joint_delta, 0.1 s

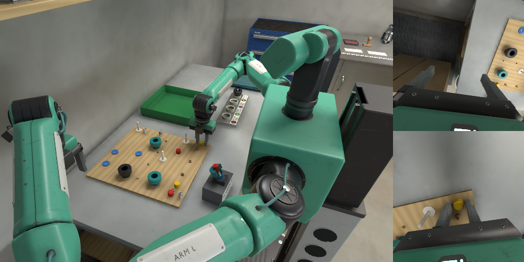R joints 89 58 -103 135 -100 81 -9, 394 -229 35, -1 0 -100, -100 6 1, 34. L joints 105 57 -85 99 -79 106 -136, 571 340 278, 1 0 -100, 0 -100 0, 110. Torso joints 537. Camera 118 619 767, 27 -75 -60, -94 -35 2

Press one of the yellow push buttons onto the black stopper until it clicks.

R500501500500499500500500
